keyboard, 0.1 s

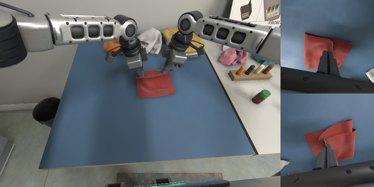R 105 424 416, -24 97 -3, 8 -2 -100, 2. L 4 423 395, 25 97 1, -7 1 100, 3. Base. Head -5 55. Camera 545, 0 82 57, 100 0 0

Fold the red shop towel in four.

R> d1 f5 w6 k1 L> a1 f5 w6 x1
